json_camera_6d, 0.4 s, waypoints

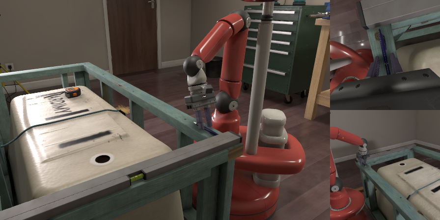R 152 56 1016, 21 98 8, -84 22 -50, 30. Camera 1036, -1 -93 -38
{"arm": {"position": [0.152, 0.056, 1.016], "rotation": [0.500, -0.038, -0.865, -0.841, 0.218, -0.495], "gripper": 0.030}}

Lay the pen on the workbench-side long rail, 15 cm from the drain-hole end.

{"arm": {"position": [0.137, -0.011, 1.011], "rotation": [0.499, -0.037, -0.866, -0.842, 0.216, -0.495], "gripper": 0.030}}
